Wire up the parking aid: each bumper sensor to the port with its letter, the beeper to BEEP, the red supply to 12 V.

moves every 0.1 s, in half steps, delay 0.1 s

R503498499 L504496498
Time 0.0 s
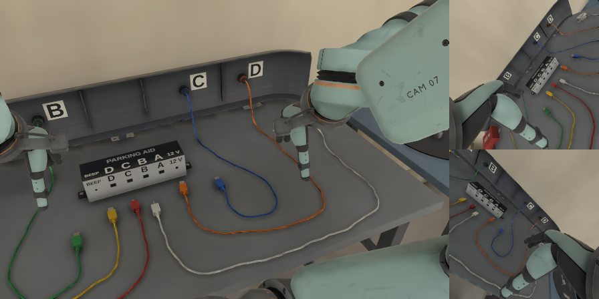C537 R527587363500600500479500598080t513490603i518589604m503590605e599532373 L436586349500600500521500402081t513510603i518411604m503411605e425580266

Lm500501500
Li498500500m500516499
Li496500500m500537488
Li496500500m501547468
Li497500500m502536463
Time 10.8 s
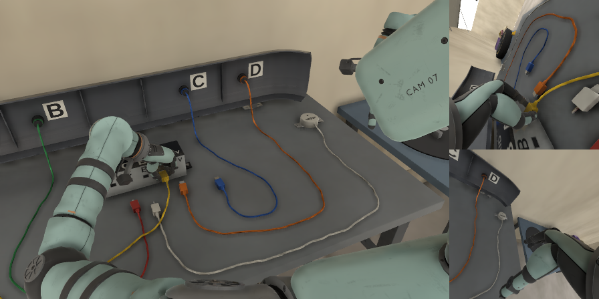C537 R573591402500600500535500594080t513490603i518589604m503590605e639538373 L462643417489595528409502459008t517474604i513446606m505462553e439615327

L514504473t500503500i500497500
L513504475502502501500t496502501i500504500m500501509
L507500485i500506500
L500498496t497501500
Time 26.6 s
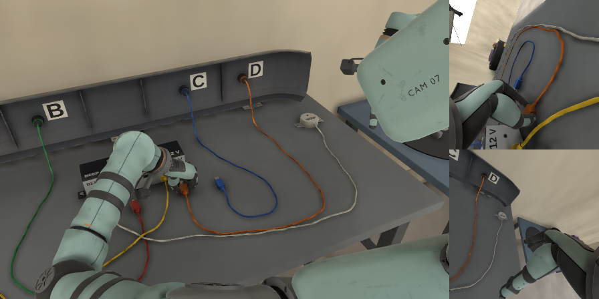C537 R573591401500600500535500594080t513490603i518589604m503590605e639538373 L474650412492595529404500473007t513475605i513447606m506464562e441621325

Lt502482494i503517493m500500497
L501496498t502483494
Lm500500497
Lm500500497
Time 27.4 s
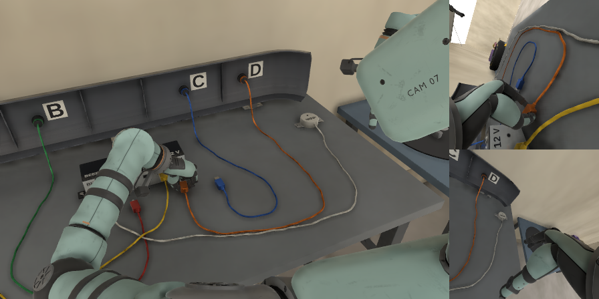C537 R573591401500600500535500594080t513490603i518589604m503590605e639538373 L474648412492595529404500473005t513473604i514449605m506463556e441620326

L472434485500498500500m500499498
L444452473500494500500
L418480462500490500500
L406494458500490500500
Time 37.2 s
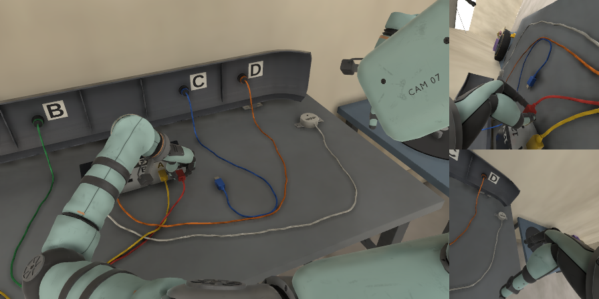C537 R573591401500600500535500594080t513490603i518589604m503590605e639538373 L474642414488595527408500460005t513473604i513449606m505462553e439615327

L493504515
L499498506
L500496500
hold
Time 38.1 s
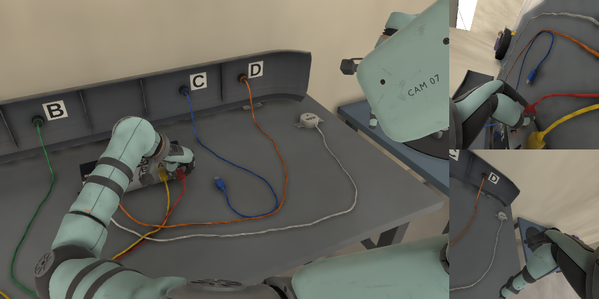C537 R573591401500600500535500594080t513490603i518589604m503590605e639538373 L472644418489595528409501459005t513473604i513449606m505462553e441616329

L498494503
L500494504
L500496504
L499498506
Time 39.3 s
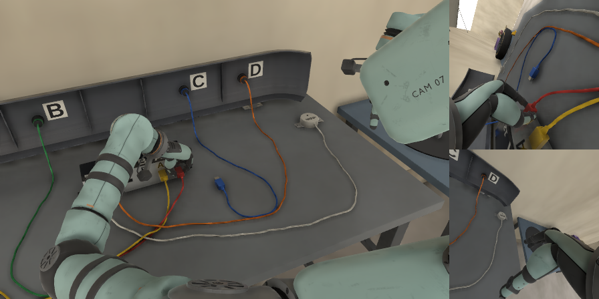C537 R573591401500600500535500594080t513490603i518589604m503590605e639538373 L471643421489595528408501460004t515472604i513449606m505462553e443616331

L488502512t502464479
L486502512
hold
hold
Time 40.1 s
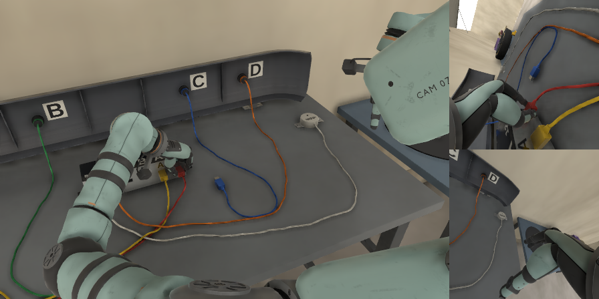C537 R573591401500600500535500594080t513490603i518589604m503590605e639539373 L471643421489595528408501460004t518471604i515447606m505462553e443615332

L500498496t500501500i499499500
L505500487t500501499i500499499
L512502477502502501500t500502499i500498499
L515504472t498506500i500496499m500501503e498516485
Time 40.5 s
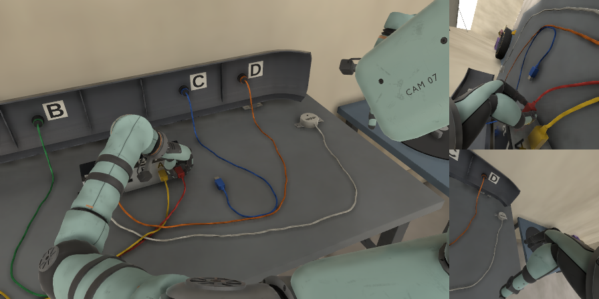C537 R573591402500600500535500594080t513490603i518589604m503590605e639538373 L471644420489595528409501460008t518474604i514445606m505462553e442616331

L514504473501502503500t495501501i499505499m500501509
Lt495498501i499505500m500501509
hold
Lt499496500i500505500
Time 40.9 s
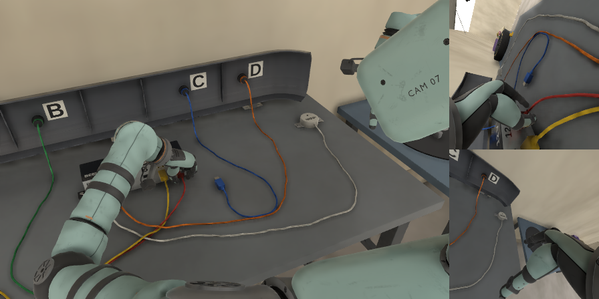C537 R573591401500600500535500594080t513490603i518589604m503590605e639538373 L473645416488595529408500461007t513475604i513447605m505464561e441618327

Lt500496500i501506500
Lt500496500
Lt500496500
Lt500497499i501504498
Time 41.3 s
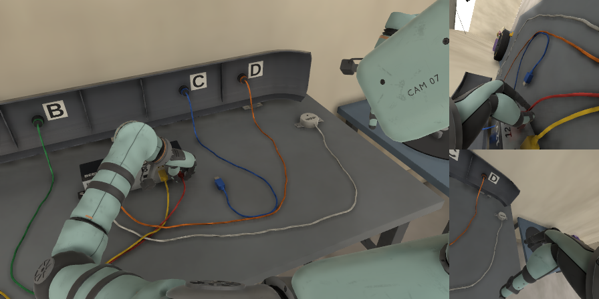C537 R573591401500600500535500594080t513490603i518589604m503590605e639538373 L473645416488595529408500461000t513470604i514452606m505464562e441618327

Lt500492498i501509497m500500498
Lt500499500i500501500m500499500
Lt500496499i500505499m500500499
Lt501491497i502509497m500500497
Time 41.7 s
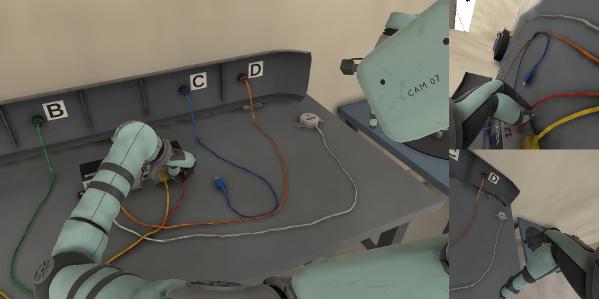C537 R573591401500600500535500594080t513490603i518589604m503590605e639538373 L473645416488595529408500461000t513469604i514454605m505463562e441618327

L497496501t501488496i502512495m500500497
L497496505t501490497i502510496m500500497
L495496509i501509497m500500497
L492494514t500491497
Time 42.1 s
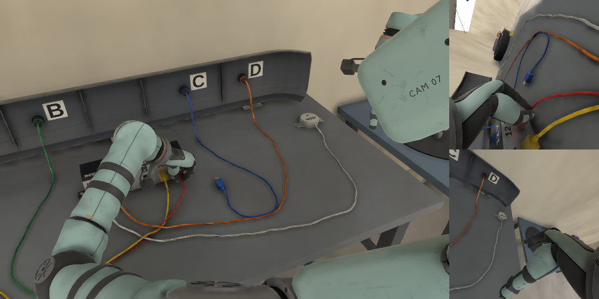C537 R573591401500600500535500594080t513490603i518589604m503590605e639538373 L473645416488595529408500461000t514468604i514455605m505463558e441618328

L491494518500500500500i501509497m500500497
L490496517t498494498i501507498
L488496516t498496499i500504499m500500498
L485498517t498497499i500503499
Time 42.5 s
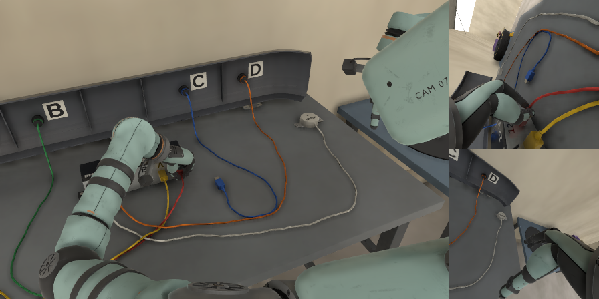C537 R574590401500600500535500594080t513490603i518589604m503590605e639538373 L472645418488595528408500461000t516467604i515456605m505463555e442617330

Lt498498499i500502499m500500501
Lt497498500m500500502
Lt497499500i499502499m500500503
L491494511m500500503
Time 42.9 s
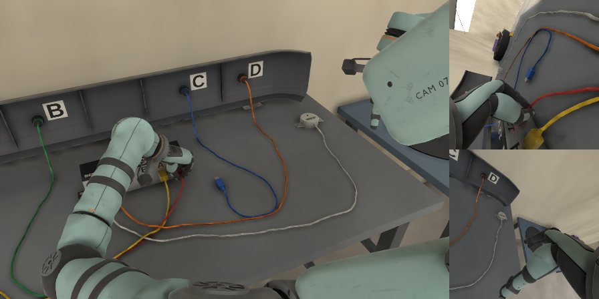C537 R574591401500600500535500594080t513490603i518589604m503590605e639539373 L472645419488595528408500462000t516467604i515455606m505463556e443617331

Lt497500500m500500503
L492492509i499502500
L497492505m500500502
L503490499
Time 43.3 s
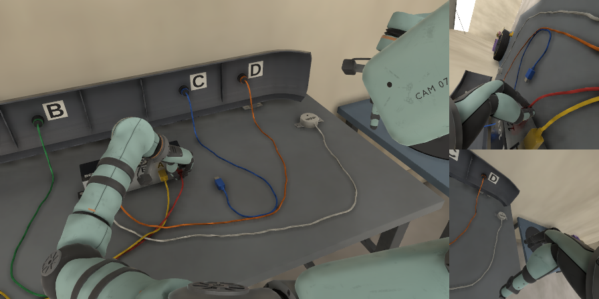C537 R573591401500600500535500594080t513490603i518589604m503590605e639539373 L472645419488595528408500462000t517467604i515454606m505463559e443617331

L502490497t496499500
L502490497m500500501
Lt497501500i499499500
L500492500t497506500i498493500m500500502
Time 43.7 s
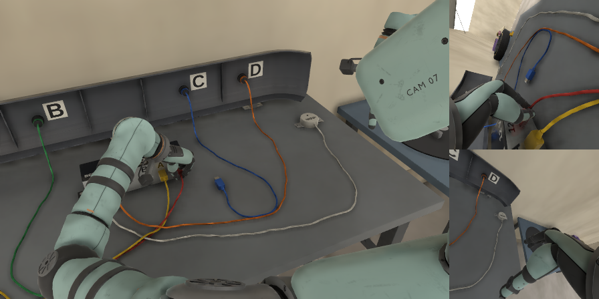C537 R573591402500600500535500594080t513490603i518589604m503590605e639538373 L472645419488595528408500461000t515469605i514454606m505463561e442617330

L500492500t498509499i499489499
L500490500t498510499i499489499
Li499489499
L502496501t499503500i499493500
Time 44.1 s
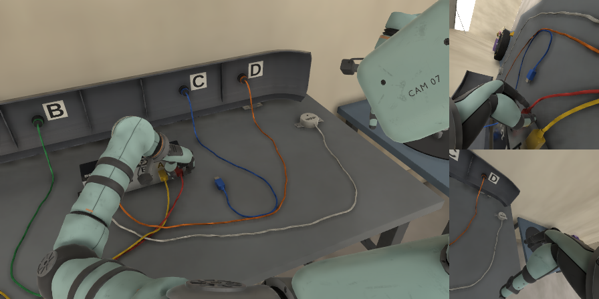C537 R573591401500600500535500594080t513490603i518589604m503590605e639538373 L472644419488595529408500461010t513477604i513445605m505463562e442617330

Li499498500
Li500501500
Li500502500
hold
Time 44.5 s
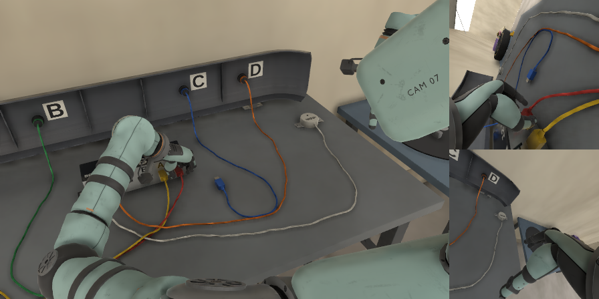C537 R573591401500600500535500594080t513490603i518589604m503590605e639538373 L472644419488595529408500461014t513479604i513442605m505463562e442617330

L502488497
L503472495
L514460492
L531452488
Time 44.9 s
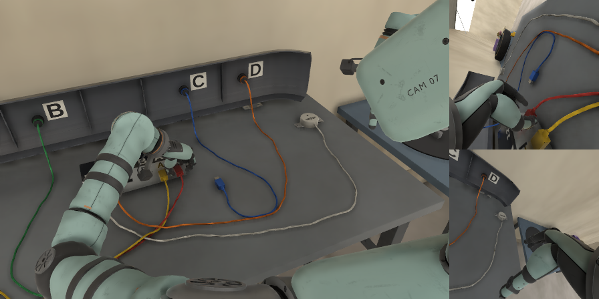C537 R573591401500600500535500594080t513490603i518589604m503590605e639538373 L472640418488595529408500461013t513479604i513442605m505463562e441615330

L554460488
L580482492
L588502492500502500500
L583510494
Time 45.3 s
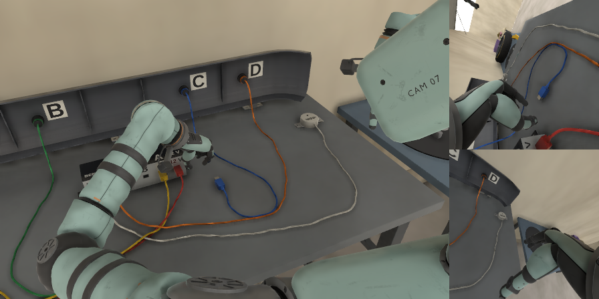C537 R573591401500600500535500594080t513490603i518589604m503590605e639538373 L486635416487595529408500461013t513479604i513442605m505463562e442613332

L561518495
L534528497
L514526497
L504514498
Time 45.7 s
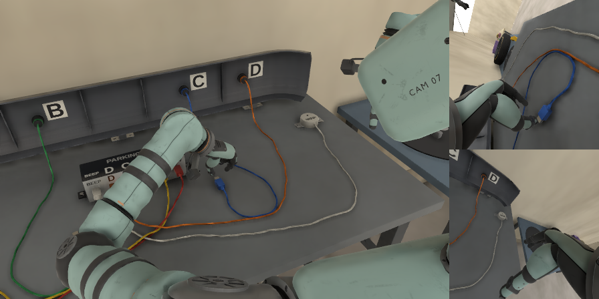C537 R573591401500600500535500594080t513490603i518589604m503590605e639538373 L497640416488595529408500461013t513479604i513442605m505463562e446617335

hold
hold
hold
L501512498
L499528497e510524495
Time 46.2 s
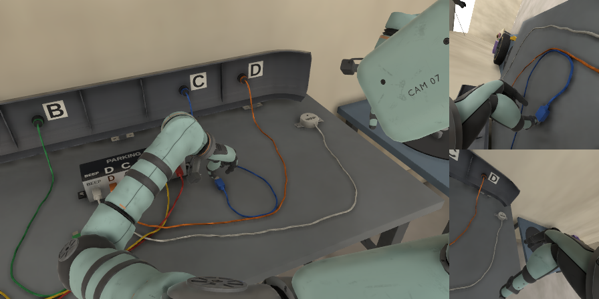C537 R573591401500600500535500594080t513490603i518589604m503590605e639538373 L497642416488595529408500462013t513479604i513442605m505463562e447618335

L499534497
L501530498t500497500i500502500
L501520498t500495500i500504500
L501508498
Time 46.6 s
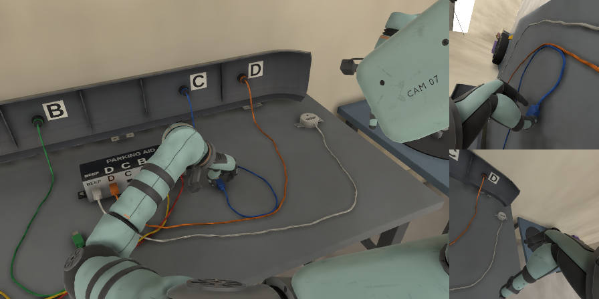C537 R573591401500600500535500594080t513490603i518589604m503590605e639538373 L497649416488595529408500462013t513478604i513443605m505463562e448622333

Lt500496500i500504500
Lt500496500i500504500
Lt500499500i500501500
L501498498t501493498i501506498m500500499
Lt501487496i502512496m500500497
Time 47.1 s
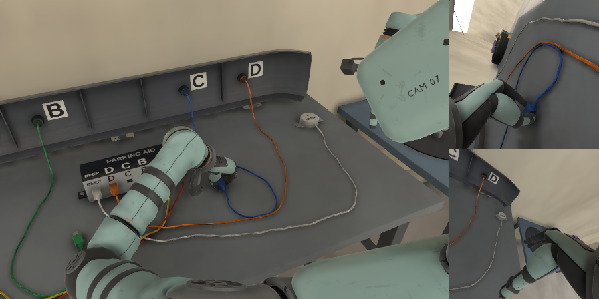C537 R573591401500600500535500594080t513490603i518589604m503590605e639538373 L497651416488595529408500462006t513474605i513447605m505463562e449623333

Lt502483494i503516494
Lm500500497
Lt502483494i503516494m500500497
L501494498i502516494
L501478498m500500497
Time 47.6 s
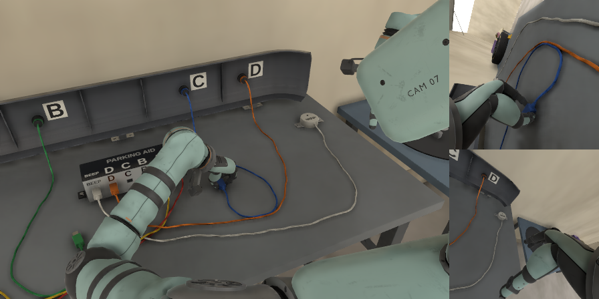C537 R573591401500600500535500594080t513490603i518589604m503590605e639538373 L497651416488595529408500462004t513472604i514447605m505463558e449623333

L499458497
L485440493
L468434488m500500498
L439454477
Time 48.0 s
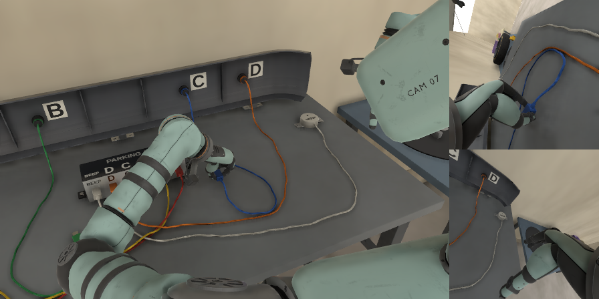C537 R573591401500600500535500594080t513490603i518589604m503590605e639538373 L495641415488595529408500461005t513473604i513448605m505463555e446619334

L413482471
L400494468m500499498
L398498467500498500500e468496448
L401498466
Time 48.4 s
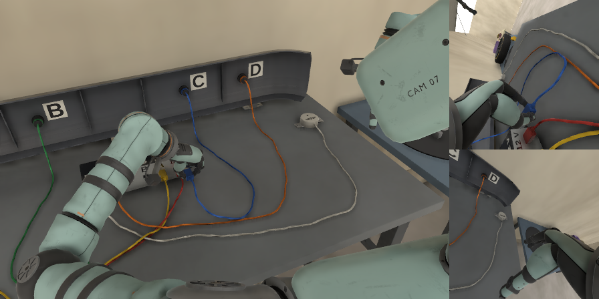C537 R573591401500600500535500594080t513490603i518589604m503590605e639538373 L475637409488595529408500461005t513473604i513448605m506463553e437614325

L401498466
L403498467
L410500472500498500500
L438518484
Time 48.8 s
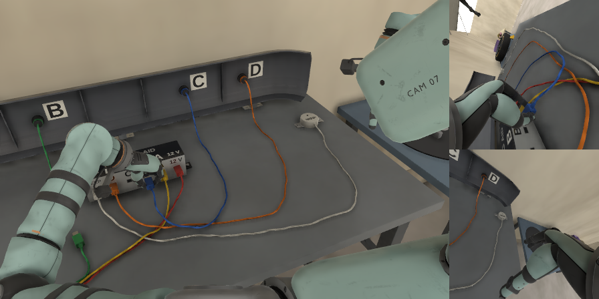C537 R573591401500600500535500594080t513490603i518589604m503590605e639538373 L454637403488595529408501461005t513473604i513448605m506462553e431612314

L466534498
L485528514
L492512521499500502500
L498502515
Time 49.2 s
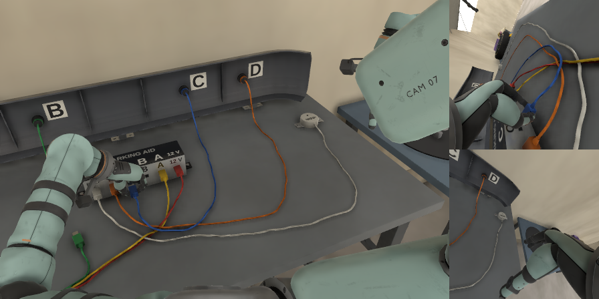C537 R573591401500600500535500594080t513490603i518589604m503590605e639538373 L446644404488595529408501460005t513473604i513448605m506462552e431614312

L499498506
hold
hold
hold
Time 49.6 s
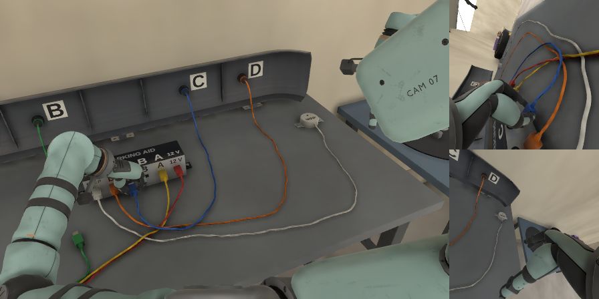C537 R573591401500600500535500594080t513490603i518589604m503590605e639538373 L445644405488595529408500460005t513473604i513448605m506462552e432614314

hold
L502496501
L498494503501500498500
L497494505
L499494506
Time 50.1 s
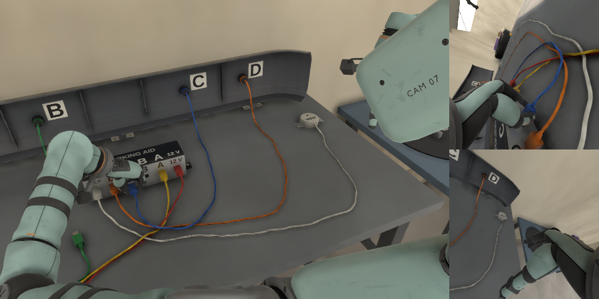C537 R573591401500600500535500594080t513490603i518589604m503590605e639538373 L444644406489595529408501460005t513473604i513448605m506462552e432614315

L500496504
L500496504
L500496504
L500496504
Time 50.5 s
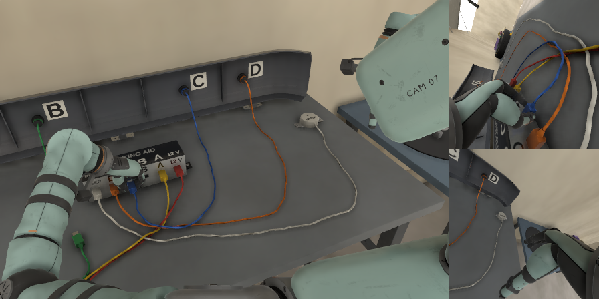C537 R573591401500600500535500594080t513490603i518589604m503590605e639538373 L444644407489595529408501460005t513473604i513448605m506462552e433613317

hold
hold
L497498505t501480492i503520492
L496500507t503469484i506530484m500500501
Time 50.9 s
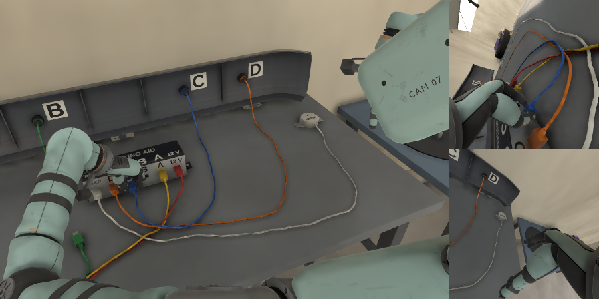C537 R573591401500600500535500594080t513490603i518589604m503590605e639538373 L444644408489595529408501460005t514472604i513448605m506462552e433613317

L495500509t503465480i507534480
L492500509
L492500509
L492500509i507535479m500500499
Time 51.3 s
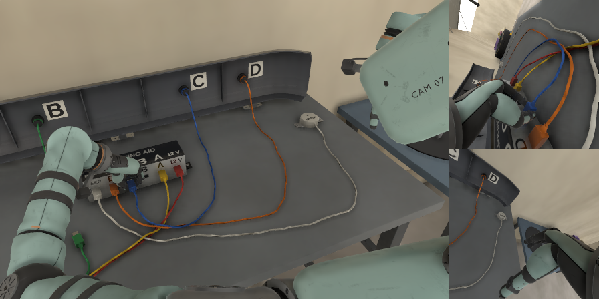C537 R573591401500600500535500594080t513490603i518589604m503590605e639538373 L443644409489595529408501461003t515471604i514447605m506462553e434613319

L491502511
L490502513
L488502512502498501500
hold
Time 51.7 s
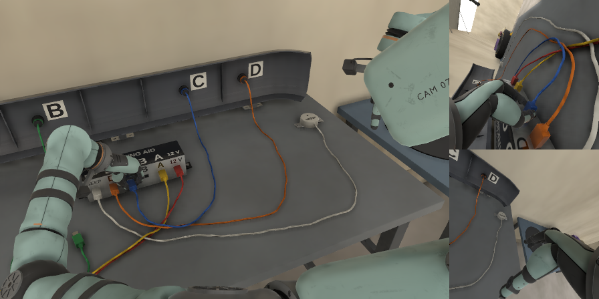C537 R574590401500600500535500594080t513490603i518589604m503590605e639539373 L443644410489595529408501461003t517470603i514447605m506462552e435613321

hold
hold
L497500501t500474487i504528486
L503496495t499491497i501510497
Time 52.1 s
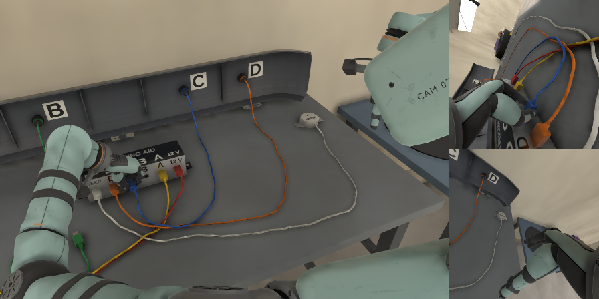C537 R574591401500600500535500594080t513490603i518589604m503590605e639539373 L443644410489595529408501461003t518470603i514447605m506462552e435613321

L502496497t501500500i500499500
L503496495t500501500i500499500
L508498486500500500500t500501500i500499500
L513500478t500502500i500499500
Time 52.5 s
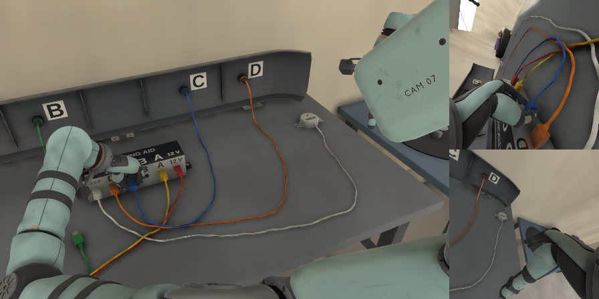C537 R573591402501600500535500594080t513490603i518589604m503590605e639539373 L443644409488595529408501460007t517472604i514444605m506462552e434613319

L516500473499502502500i500498500
L515502474t495502501i499503500m500501510
Lt495502501i499505500
hold
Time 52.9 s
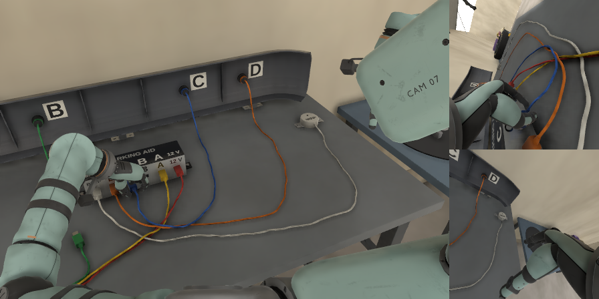C537 R573591401500600500535500594080t513490603i518589604m503590605e639538373 L446645404488595529408500461008t515475604i513444606m506464557e432614314

Li500506500
L501496498i501506500
Lt500495499i501504499
Lt501488497i502508497m500500498
